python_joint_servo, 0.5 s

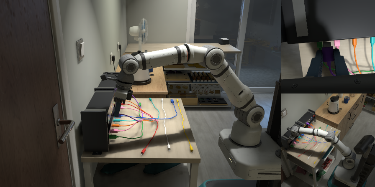R joints -15 34 62 -5 69 19, 724 163 155, 26 -1 -97, -5 -100 0, 20. Torso joints 275. Base. Camera 637 1154 624, -2 -93 -36, -100 2 -1
arm.servo_j([-0.268, 0.600, 1.082, -0.087, 1.213, 0.337])
arm.gripper.move(0.020)
torso.move(0.275)
base.move(0.000, 0.000, 0.000)

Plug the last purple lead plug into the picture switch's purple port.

arm.servo_j([-0.261, 0.642, 1.010, -0.079, 1.248, 0.336])
arm.gripper.move(0.000)
